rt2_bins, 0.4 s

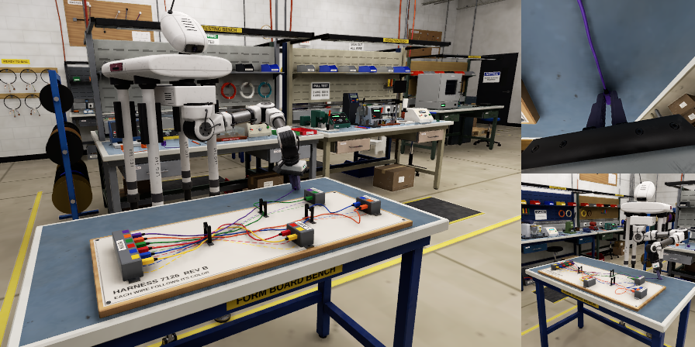R 575 250 20, -6 33 -94, -98 -21 -1, 11. Base. Camera 1488 -805 437, -71 66 -25, 68 73 -1

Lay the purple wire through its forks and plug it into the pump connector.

0 130 125 189 128 128 128 255 128 128 128
